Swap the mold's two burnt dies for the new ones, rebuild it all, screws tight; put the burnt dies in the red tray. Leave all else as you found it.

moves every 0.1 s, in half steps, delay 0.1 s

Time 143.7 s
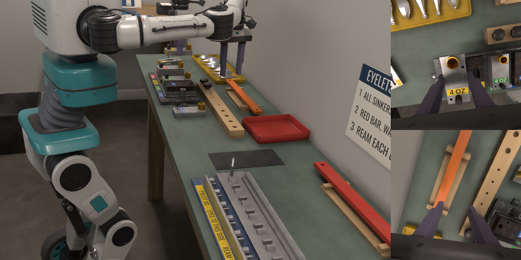C526 R540618609501600500415501447057e523557535 L492612654499600499523499403050e422539676

R379498557499414503500 L525510626
R378500560500416500500 L523526612e510520498
R381502558500414500500 L518546584
R386502554501410502500 L512562556
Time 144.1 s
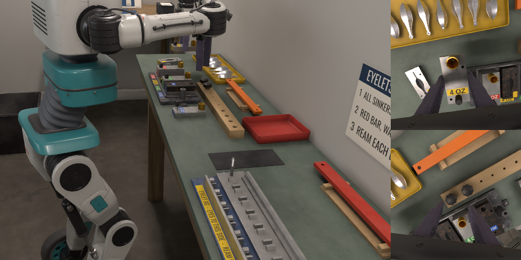C526 R513617622501600500467500406057e518556545 L498616681499600498523499403050e423544677

R398508547501420502500 L506574530
R415514540500438500500 L504576509
R437524531500464500500 L502562499
R460534519501486502500 L501542497501500497500
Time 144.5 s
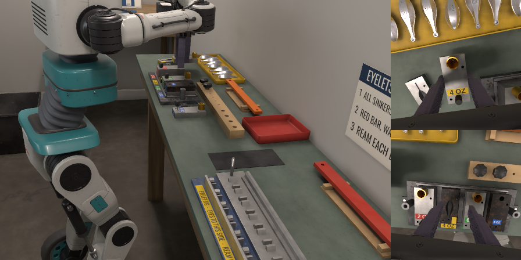C526 R492619632501600500521500402057e511557558 L499632686499600499523499403050e425552677

R480528508501498502500 L502526499
R493512503 L500518500
L499516498
L501514497
